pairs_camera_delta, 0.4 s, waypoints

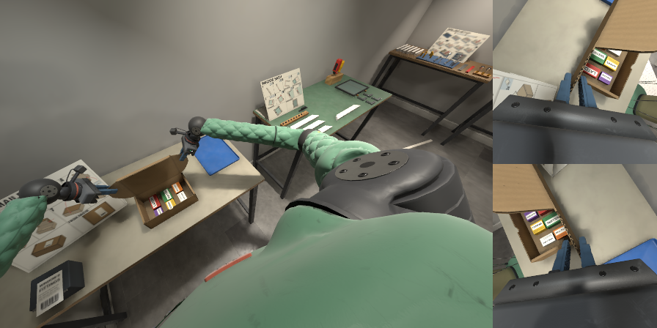R -331 -37 842, -57 62 54, -33 -77 54, 18. L -590 113 722, 31 11 94, 81 50 -32, 16. Base. Camera 845, 1 -61 -79

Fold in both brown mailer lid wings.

R: position x=+3 y=+16 z=-10 rotation rx=-0.9 ry=+10.2 rz=+13.7 grip=-18 | L: position x=+16 y=+9 z=-4 rotation rx=+0.5 ry=-10.0 rz=-13.9 grip=-16 | base forward=+0 left=+0 turn_left=+0.0
